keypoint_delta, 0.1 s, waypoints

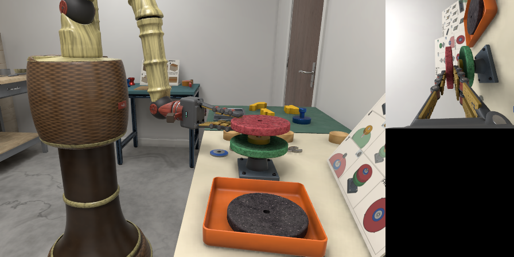R 114 191 738, 79 1 -61, -1 100 0, 19. Camera 324, 0 28 96, 100 0 0

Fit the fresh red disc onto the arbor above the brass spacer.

R499506499501509501502487501
